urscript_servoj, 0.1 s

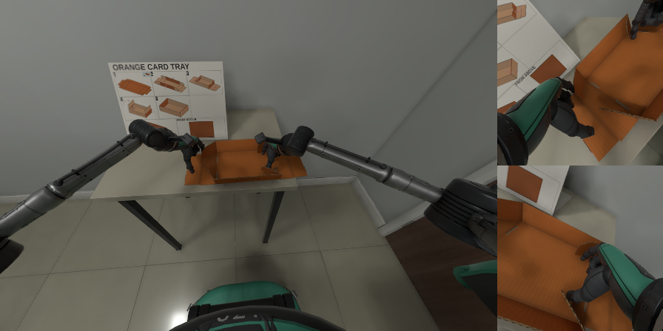R joints 56 46 -65 102 38 -57 64, 556 -123 16, 0 24 -97, 100 -3 -1, 51, tips 15 3 125, 15 93 126, 6 43 73, -10 41 65, -21 39 59. L joints 54 43 -55 94 56 -58 23, 564 130 31, -9 -13 -99, -93 37 3, 53, tips 15 0 125, 15 -94 125, 7 -43 74, -10 -41 66, -21 -39 60. Torso joints 243. Camera 135 -7 491, 64 -8 -76, -10 -99 1
servoj([0.9717, 0.8114, -1.1370, 1.7792, 0.6545, -0.9973, 1.1153]) # right
rq_move(121) # right
set_thumb([0.015, 0.003, 0.125]) # right
set_index([0.015, 0.093, 0.126]) # right
set_middle([0.006, 0.043, 0.073]) # right
set_ring([-0.010, 0.041, 0.065]) # right
set_little([-0.021, 0.039, 0.059]) # right
servoj([0.9450, 0.7504, -0.9656, 1.6467, 0.9713, -1.0166, 0.4046]) # left
rq_move(113) # left
set_thumb([0.015, 0.000, 0.125]) # left
set_index([0.015, -0.094, 0.125]) # left
set_middle([0.007, -0.043, 0.074]) # left
set_ring([-0.010, -0.041, 0.066]) # left
set_little([-0.021, -0.039, 0.060]) # left
set_torso([0.243])

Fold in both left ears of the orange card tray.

servoj([0.9576, 0.8098, -1.1450, 1.7753, 0.6302, -0.9834, 1.1267]) # right
rq_move(111) # right
set_thumb([0.015, 0.000, 0.124]) # right
set_index([0.015, 0.094, 0.125]) # right
set_middle([0.006, 0.044, 0.072]) # right
servoj([0.9301, 0.6761, -0.9894, 1.7103, 0.7707, -1.0999, 0.6870]) # left
rq_move(109) # left
set_thumb([0.015, 0.002, 0.125]) # left
set_index([0.015, -0.095, 0.125]) # left
set_little([-0.021, -0.039, 0.059]) # left
